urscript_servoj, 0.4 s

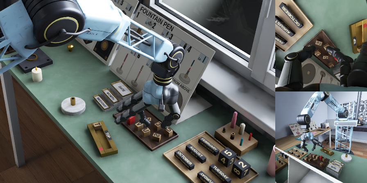R joints 21 57 22 77 -22 53 -132, 847 -106 87, -4 3 -100, -74 67 5, 32, tips 0 -29 176, 30 125 156, 0 27 178, -30 125 156. Torso joints 497. Camera 65 -954 1113, 50 61 -62, 79 -61 4
servoj([0.3670, 0.9953, 0.3848, 1.3421, -0.3821, 0.9200, -2.3078])
rq_move(201)
set_thumb([0.000, -0.029, 0.176])
set_index([0.030, 0.125, 0.156])
set_middle([0.000, 0.027, 0.178])
set_ring([-0.030, 0.125, 0.156])
set_torso([0.497])

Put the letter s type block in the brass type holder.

servoj([0.3627, 1.0241, 0.3757, 1.3356, -0.3940, 0.8896, -2.3055])
rq_move(200)
set_index([0.030, 0.125, 0.157])
set_ring([-0.030, 0.125, 0.157])
